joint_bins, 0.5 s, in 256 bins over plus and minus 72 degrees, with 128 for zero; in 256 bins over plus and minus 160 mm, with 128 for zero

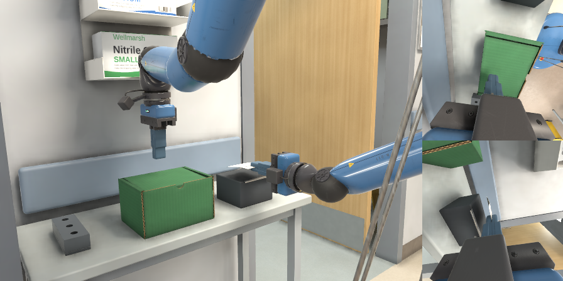R joints -19 -18 82 -129 -37 46, 481 -187 114, 99 -15 0, 0 -1 100, 0. L joints -20 38 60 0 -96 -79, 625 22 164, 3 0 -100, -99 15 -3, 0. Torso joints 781. Base. Camera -74 509 333, 71 -68 -16, -69 -72 -3

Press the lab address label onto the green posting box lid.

94 145 130 182 108 77 0 128 128 128 128 128 128 0 128 128 128 128
